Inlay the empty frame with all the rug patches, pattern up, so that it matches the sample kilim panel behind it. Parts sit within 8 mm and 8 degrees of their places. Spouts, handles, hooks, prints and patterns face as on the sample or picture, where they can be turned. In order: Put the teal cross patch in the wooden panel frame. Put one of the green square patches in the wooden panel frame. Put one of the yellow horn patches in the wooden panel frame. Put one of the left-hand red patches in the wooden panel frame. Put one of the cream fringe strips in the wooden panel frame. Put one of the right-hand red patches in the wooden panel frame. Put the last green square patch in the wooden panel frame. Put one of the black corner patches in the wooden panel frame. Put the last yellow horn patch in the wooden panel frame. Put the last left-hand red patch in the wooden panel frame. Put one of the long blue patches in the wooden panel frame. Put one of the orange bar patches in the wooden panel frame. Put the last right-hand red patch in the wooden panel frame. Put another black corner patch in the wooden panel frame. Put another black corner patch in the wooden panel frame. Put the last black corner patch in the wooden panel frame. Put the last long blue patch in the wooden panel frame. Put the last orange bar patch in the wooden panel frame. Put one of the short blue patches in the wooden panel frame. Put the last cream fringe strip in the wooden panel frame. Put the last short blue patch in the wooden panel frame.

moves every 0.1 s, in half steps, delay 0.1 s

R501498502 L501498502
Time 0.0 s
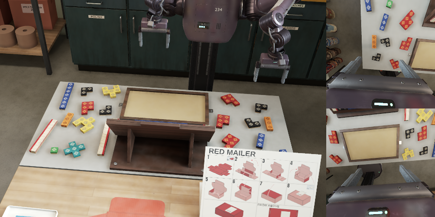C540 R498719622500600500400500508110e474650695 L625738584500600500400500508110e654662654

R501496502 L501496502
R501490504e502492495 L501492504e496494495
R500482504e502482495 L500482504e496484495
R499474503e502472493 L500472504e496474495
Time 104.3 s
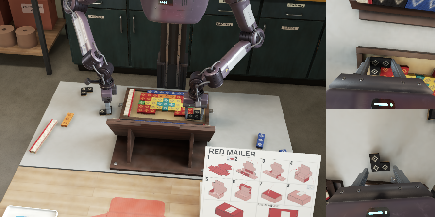C540 R443794599500600500491500600072e407687657 L546793581501600500400501507059e610708628

R500522502e517518509 L498510502
R500516502e515514507 L496506502
R500508502e513510507
R502502502500500500485e513508509 L500500502500500502512
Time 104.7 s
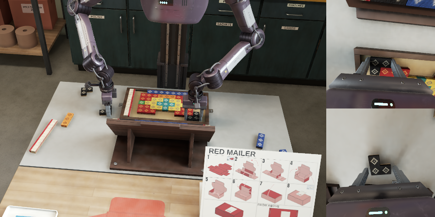C540 R443798599500600500491500600072e410690659 L545794581501600500400501507059e610708627

hold
hold
R502500502
hold
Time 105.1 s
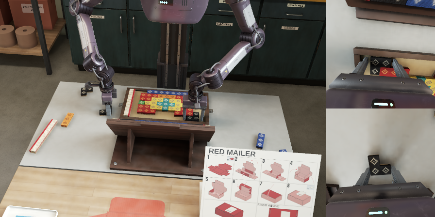C540 R443798599500600500491500600059e411690660 L545794581500600500400500507071e610708627

R502500502500500500496
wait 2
R502498502 L500498500
R502488502 L500488500
R500476500e505498514 L502476502
R502466502500498500500e512500523 L504466500500502500500
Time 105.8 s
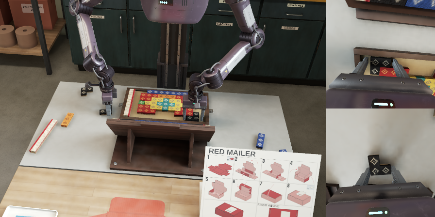C540 R443796599500600500491500600059e412690661 L545793581500600500400500507071e609708629

R505462508500492502500e510498523 L512464495500506500470
R511464511500474502500e495490510 L529472484500516500500
R517468515500458500500 L548484472500528500500
R524474520500444500500 L561494457500536500500
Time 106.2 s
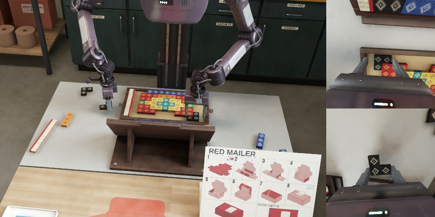C540 R444788600500600500477500597059e411687664 L550786578500600500401500516069e610708629

R528478524500436500500 L568498450500540500500
R528482524500434500500 L570500446500540500500
R528484526500434500500 L566500445500540500500
R528490528500434500500 L559498441500542500500
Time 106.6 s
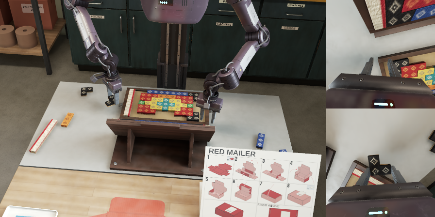C540 R450784605500600500434500575059e405681660 L564786567500600500411500545041e617703620

R528496526500434500500 L555498435500542500500
R528500524500434500500 L549500430500540500500
R528500524500432500500 L540500425498540500500
R526500524500432500500 L534498421498542500500
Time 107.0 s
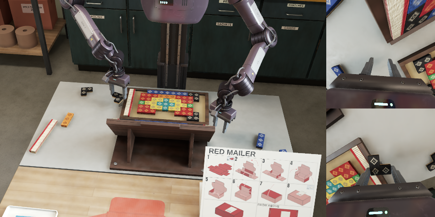C540 R456783610500600500406500533059e402679657 L576786551499600500430499571041e619700609

R526500526500434500500 L528498420500542500500
R528498526500434498500 L522498418500542500500
R526498526498432498500 L520498418498542500500
R526500526498432500500 L515498417498542500500
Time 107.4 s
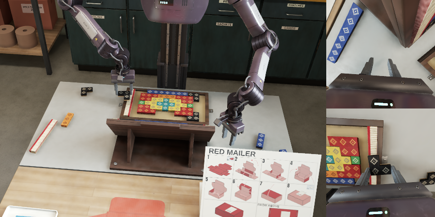C540 R462783615501600500402501482059e400678653 L582786533499600501456499590041e615697595

R528500526500434500500 L513498417500540498500
R528500526500434500500 L513504417498540498500
R526500526500432500500 L512510421498540500500
R526500526500432500500 L509512435500534500500
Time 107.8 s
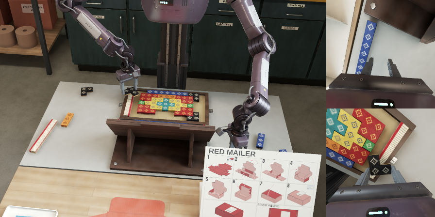C540 R468783621500600500423501436059e400679651 L585787514500600500486500599041e605691579

R528500526498434500500 L506512451500524500500
R526498526498434500500 L506512473498514498500
R526500526500436500500 L503508490498506498500
R522506522500446500500 L502504500
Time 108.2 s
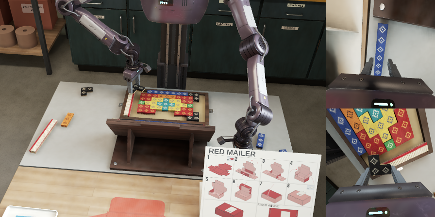C540 R474783626500600500465500406059e400681647 L586790504500600500502500600041e596687571

R517512517500460500500 L502502504
R509516511500476500500 L500502504
R504516506500488500500
R502512504
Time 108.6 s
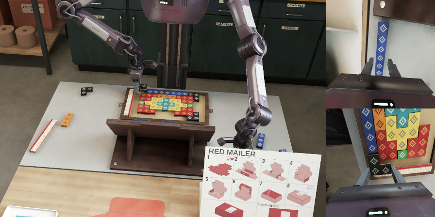C540 R477786629500600501491501400059e402684645 L586791504500600500502500600041e595687571

R500510502
R500508502
hold
hold
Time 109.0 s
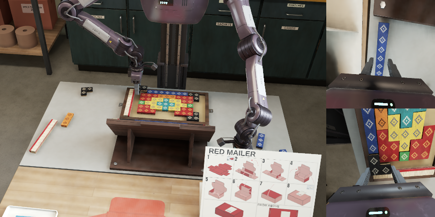C540 R477788629500600501492501400059e403685645 L586791504500600500502500600041e595687571

hold
hold
hold
R498500504 L498496504
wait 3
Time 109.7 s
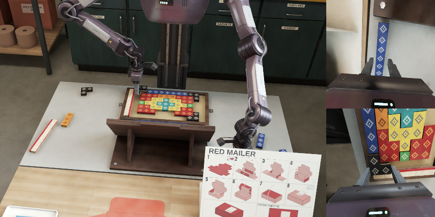C540 R477788629500600501492501400059e402685645 L586790504500600500502500600041e596687571

R496508502
R494514502498500500500
R498516504
R500516504
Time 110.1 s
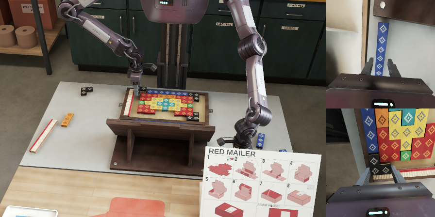C540 R476791629500600500492500400059e403685645 L586790504500600500502500600041e596687571

R500514502
R500512502
R500508502
R502506504
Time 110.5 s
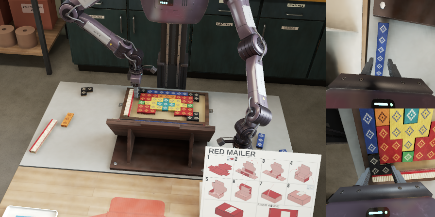C540 R476793629500600500492500400059e404687644 L586790504500600500502500600041e596687571

hold
R500500502500500500512
hold
hold
